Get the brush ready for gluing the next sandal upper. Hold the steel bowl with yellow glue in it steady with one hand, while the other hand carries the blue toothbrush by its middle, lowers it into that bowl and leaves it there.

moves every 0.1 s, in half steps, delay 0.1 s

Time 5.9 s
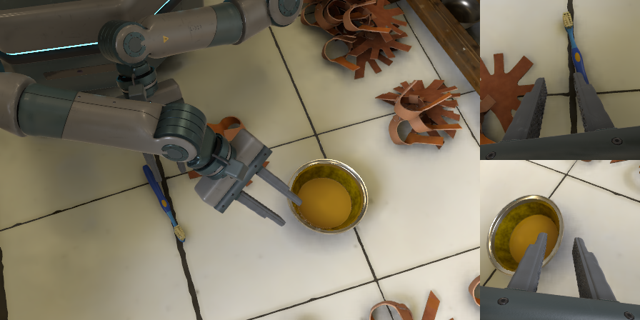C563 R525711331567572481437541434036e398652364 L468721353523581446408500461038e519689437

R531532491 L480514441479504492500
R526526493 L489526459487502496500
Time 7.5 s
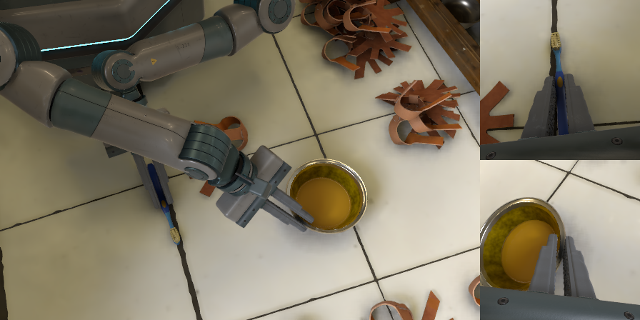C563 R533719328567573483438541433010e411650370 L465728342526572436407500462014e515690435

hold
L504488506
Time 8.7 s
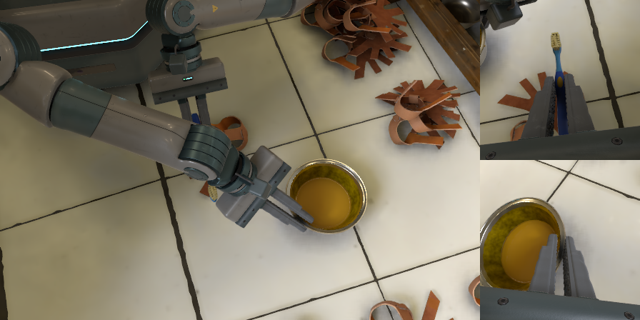C563 R533719328567573484438541433010e411650370 L488708358516580442403503477014e542675443

L616474545519522503500
L619476535519522503500
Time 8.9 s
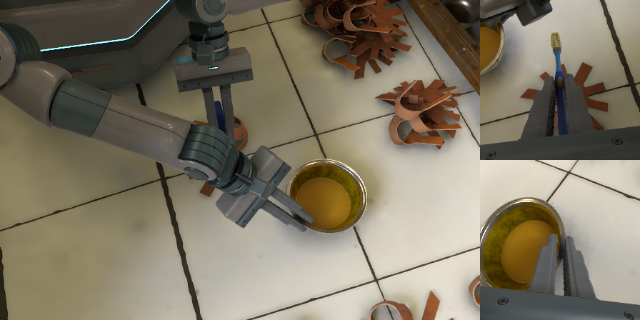C563 R533719328567573484438541433010e411650370 L498706363512583446401503483014e553665449

L622478523519520503500
L623480508519520503500
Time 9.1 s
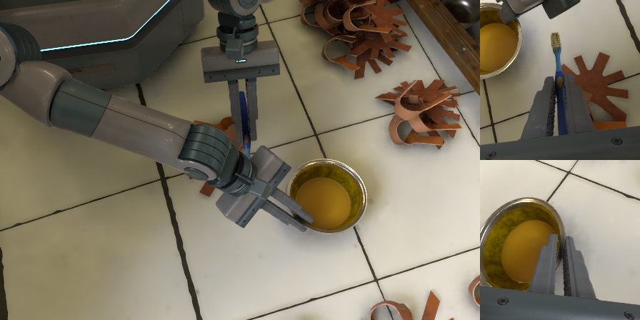C563 R533719328567573484438541433010e411650370 L508704366508586450401503490014e563653455

L623482495519520503500
L620484475519520503500
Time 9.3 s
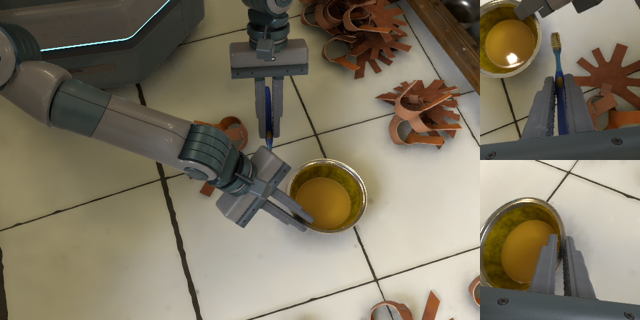C563 R533719328567573484438541433010e411650370 L519703366504589455400503496014e570641460

L615486462517520502500
L601490450515518501500
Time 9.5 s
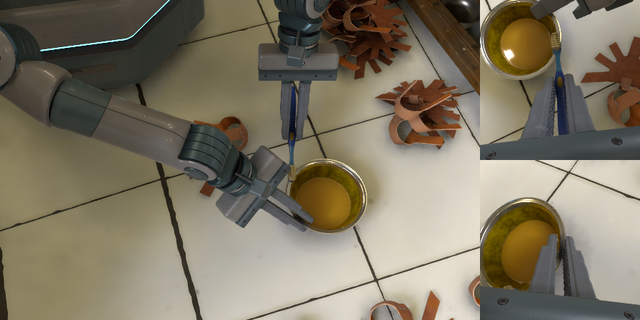C563 R533719328567573484438541433010e411650370 L529702364501592460400502503014e574632462

L586492449515516501500
L563496455511514501500
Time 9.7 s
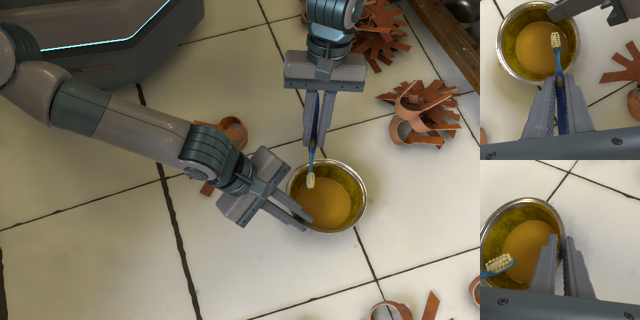C563 R533719328567573484438541433010e411650370 L538701360498593464400501508014e575629461

L541496467507510499500
L521498479
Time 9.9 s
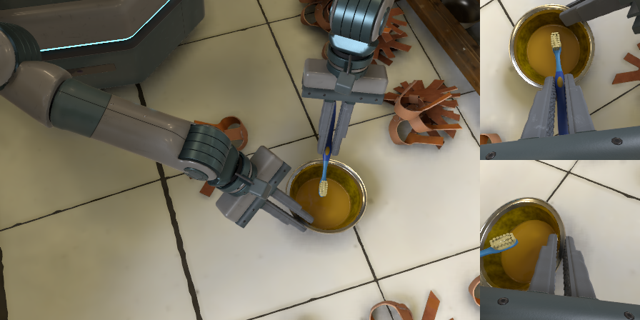C563 R533719328567573484438541433010e411650370 L543701356496595468401500512014e575629458

hold
hold
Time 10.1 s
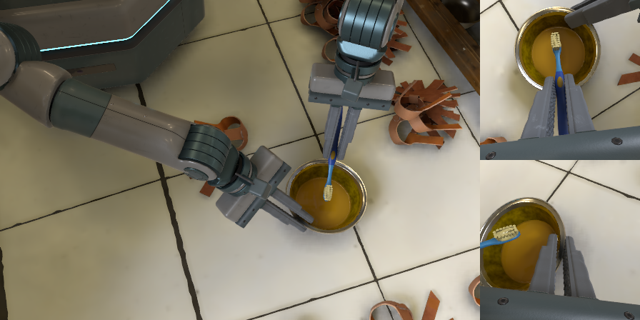C563 R533719328567573484438541433010e411650370 L545701354496595469401500514014e574630456

L500496500500500500500
hold
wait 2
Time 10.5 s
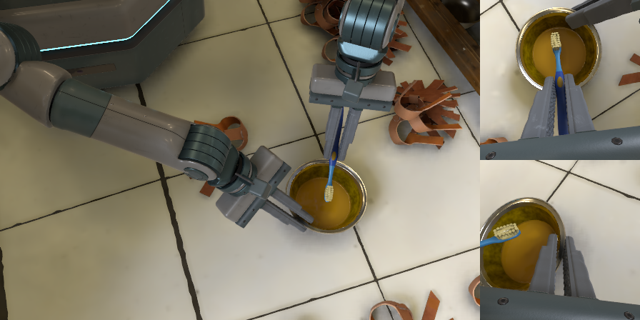C563 R533719328567573484438541433010e411650370 L545701354496595469401500514014e574630456

L499510493
L498524486
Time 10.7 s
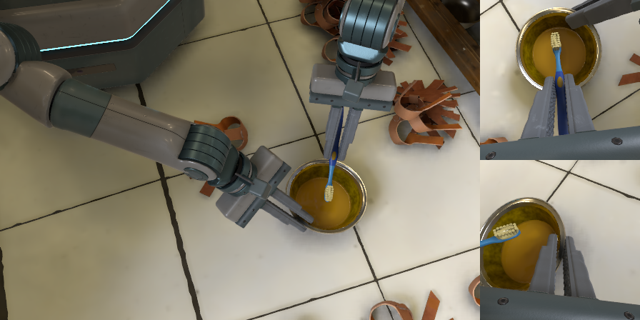C563 R533719328567573484438541433010e411650370 L545701354496595469401500514014e574630456

L494548477
L492562471
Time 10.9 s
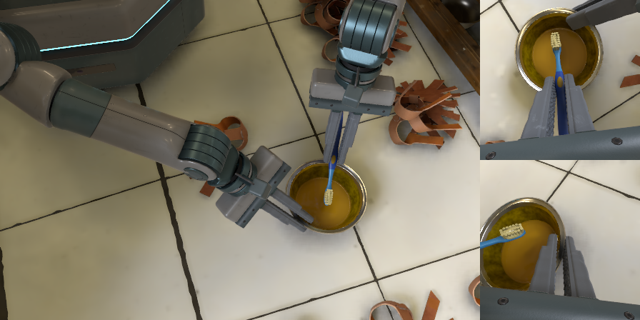C563 R533719328567573484438541433010e411650370 L545703353496595469401500514014e574631455

L493564474
L496556482
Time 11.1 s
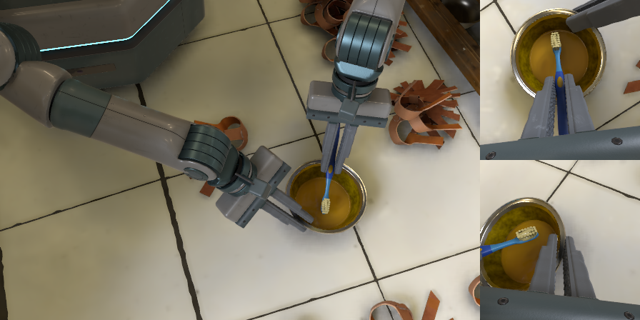C563 R533719328567573484438541433010e411650370 L544709350495595469401500514014e572635452

L496542489
L498532495500500500513
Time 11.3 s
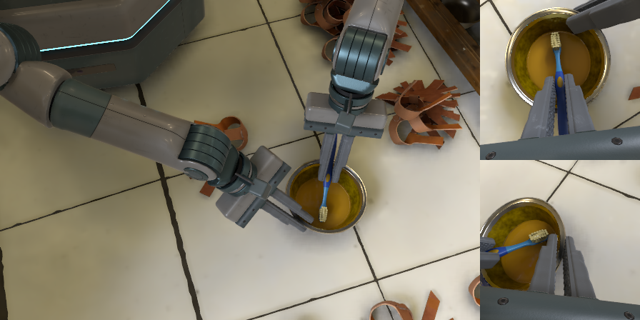C563 R533719328567573484438541433010e411650370 L544714349495595469401500514014e570638451

L499518497
hold
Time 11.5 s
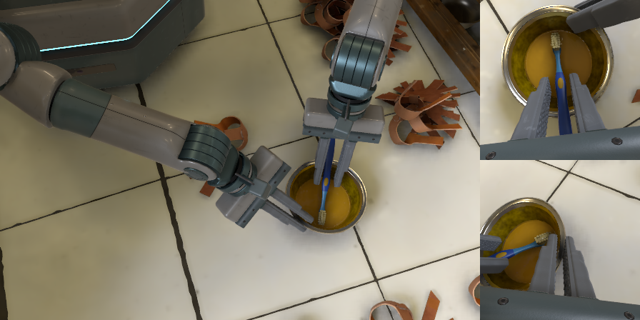C563 R533719328567573484438541433010e411650370 L544717348495595469401500514027e569640450

L500500500
hold
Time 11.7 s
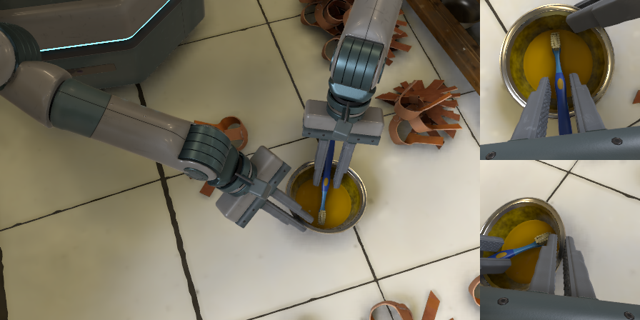C563 R533719328567573484438541433010e411650370 L544717348495595469401500514027e569641450

hold
L500486504
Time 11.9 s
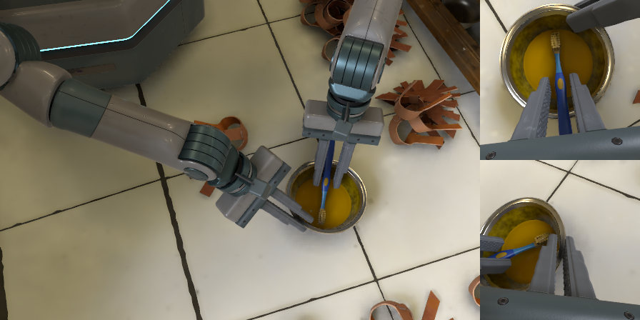C563 R533719328567573484438541433010e411650370 L544718348495595469401500514027e569641450

R500498500497500501519 L502472510
L507450517
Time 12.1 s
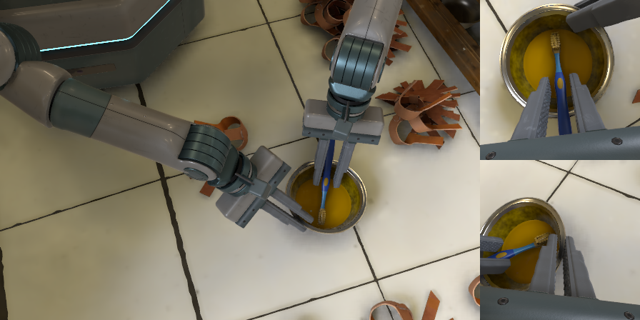C563 R533719328567573484438541433010e411650370 L544717349495595469401500514027e569641450

R499496502 L511430523
R494486504 L520410532
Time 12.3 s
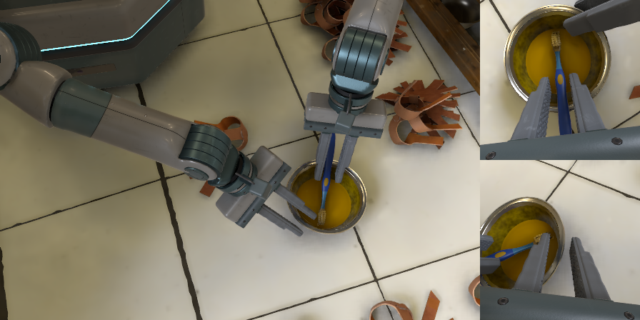C563 R533719328566573483438541433029e411650370 L544713350495595469401500514027e570639451

R482476504 L528400539500500500523
R467458504 L536404540
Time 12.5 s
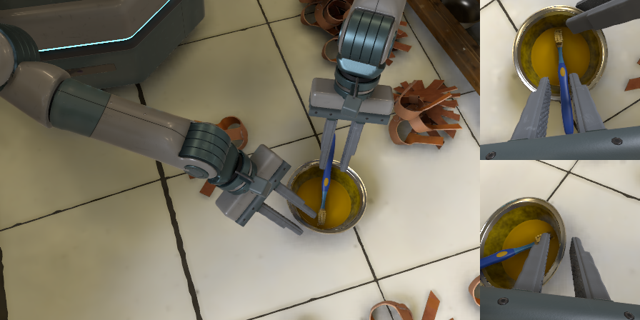C563 R532718329566573483438540433029e410650370 L546705353496595469401500514027e572634454

R456440503501500498522 L537416539500500500529
R450430497 L532436530
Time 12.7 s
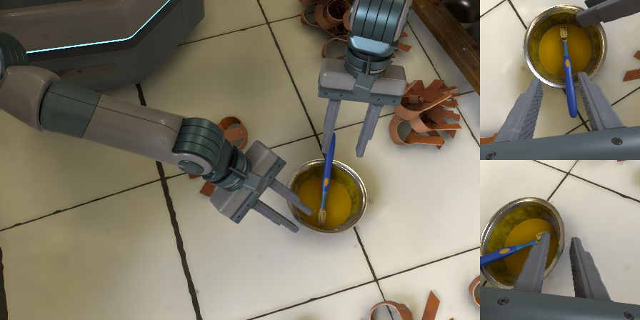C563 R529715329566573483438540433033e407651367 L549697356496595469401500514064e575627458

R450426493500500500521e436492459 L525456522
R460438491 L514476512
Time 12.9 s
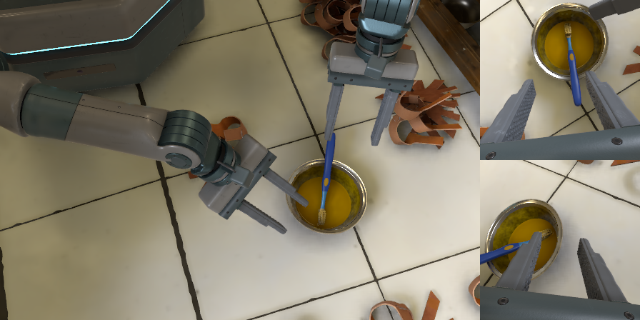C563 R525708329566573483438541433065e400650363 L552692359496595469401500514070e577622461

R470452492
R485472495 L502494501
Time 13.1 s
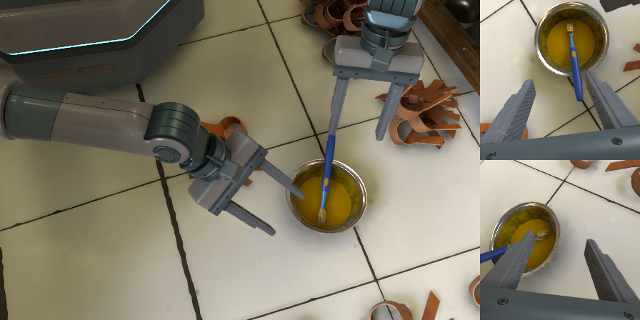C563 R521703328566573482438540433070e395649360 L553690360496595469401500514070e577620463

hold
R498494499
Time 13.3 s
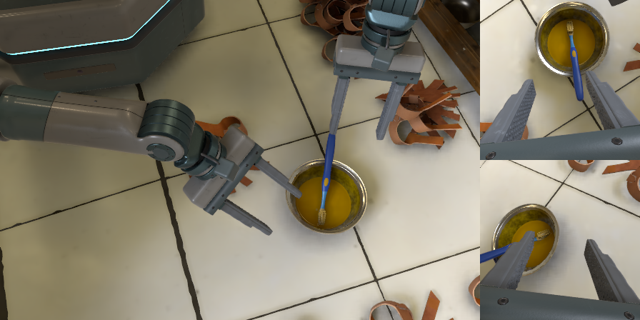C563 R520701327566573483438540433070e393648358 L553690360495595469401500514070e577619463

hold
hold
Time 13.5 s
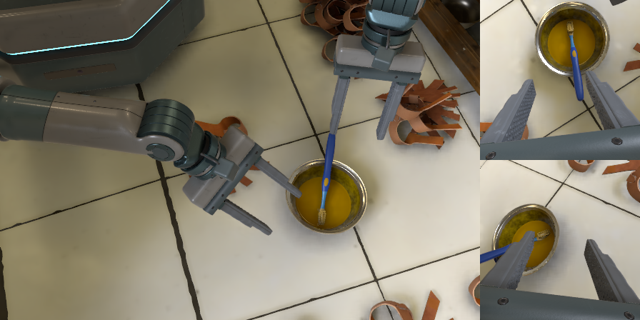C563 R520701327566573483438540433070e393648358 L553690360495595469401500514070e577619463

hold
hold
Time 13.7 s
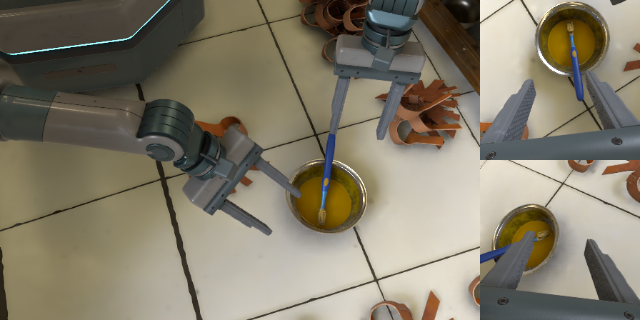C563 R520701327566573483438540433070e393648358 L553690360496595469401500514070e577619463

hold
hold
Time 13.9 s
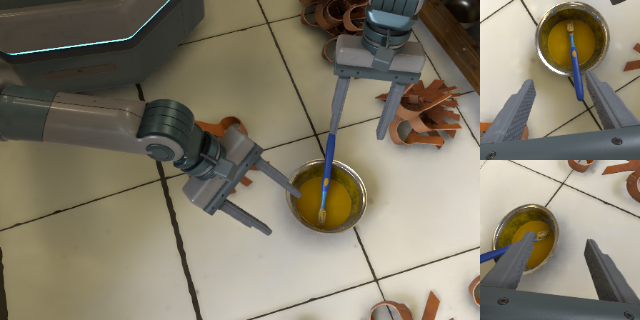C563 R520701327566573483438540433070e393648358 L553690360496595469401500514070e577619463

hold
hold
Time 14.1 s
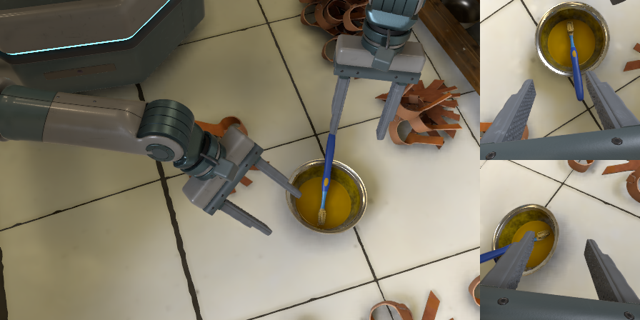C563 R520701327566573483438540433070e393648358 L553690360496595469401500514070e577619463

hold
hold
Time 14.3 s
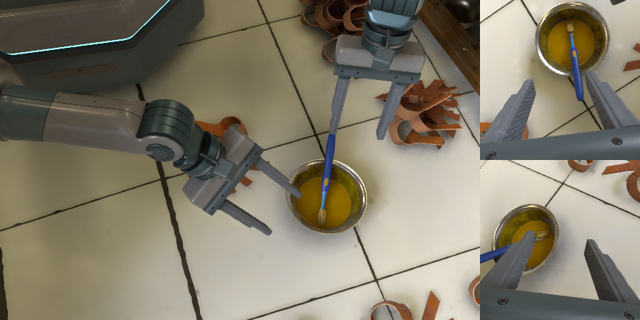C563 R520701327566573483438540433070e393648358 L553690360496595469401500514070e577619463

hold
hold
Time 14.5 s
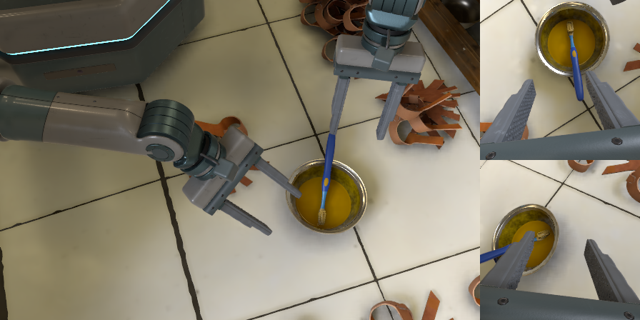C563 R520701327566573483438540433070e393648358 L553690360496595469401500514070e577619463

hold
hold
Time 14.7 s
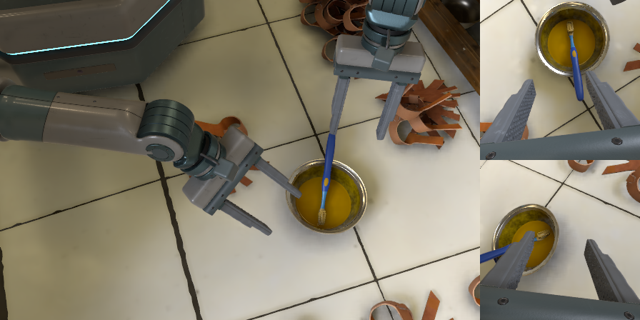C563 R520701327566573483438540433070e393648358 L553690360496595469401500514070e577619463

hold
hold
